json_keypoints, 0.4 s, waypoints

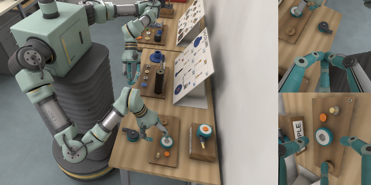R 550 -161 88, 52 6 -85, -81 36 -47, 72, tips 0 -44 147, 38 22 147, -38 22 147. L 362 8 194, 20 -61 -77, -52 -73 45, 0, tips 0 8 147, 7 -4 147, -6 -3 148. Base. Camera 606 -632 836, -21 66 -72, 95 31 1
{"right": {"points": [487.7, -167.7, 190.2, 587.4, -177.0, 109.7, 513.4, -144.1, 66.6], "thumb": [0.0, -44.0, 146.8], "index": [37.8, 21.8, 147.0], "middle": [-38.1, 21.7, 146.8]}, "left": {"points": [338.8, 81.4, 286.0, 357.0, 0.7, 198.5, 367.4, 15.2, 189.6], "thumb": [0.0, 7.6, 147.3], "index": [6.6, -3.6, 147.3], "middle": [-5.9, -3.3, 147.8]}, "base": [0.0, 0.0, 0.000]}

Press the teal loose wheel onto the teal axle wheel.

{"right": {"points": [589.1, -154.7, 173.7, 635.5, -170.7, 54.8, 548.9, -139.2, 52.6], "thumb": [0.0, -44.4, 146.8], "index": [38.2, 22.0, 147.0], "middle": [-37.8, 21.6, 146.8]}, "left": {"points": [339.6, 81.8, 285.6, 357.7, 0.9, 198.2, 368.0, 15.4, 189.2], "thumb": [0.0, 3.3, 144.5], "index": [1.7, -0.7, 144.1], "middle": [0.2, -0.4, 143.8]}, "base": [0.1, 0.1, 0.000]}
